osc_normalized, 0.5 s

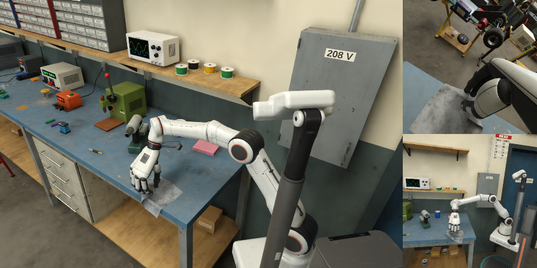R 437 505 975, 11 -10 -99, -69 71 -15, 20, tips 21 46 177, 30 87 178, 6 87 178, -18 88 172, -39 90 155. Camera -478 450 1824, 84 -15 -53, -17 -99 2

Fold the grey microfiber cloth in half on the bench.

[0.348, -0.266, -0.041, 0.159, 0.137, -0.129, 0.70, 0.000, 0.000, 0.000, 0.000, 0.000, 0.000, 0.000, 0.000, 0.000, 0.000, 0.000, 0.000, 0.000, 0.000, 0.000]
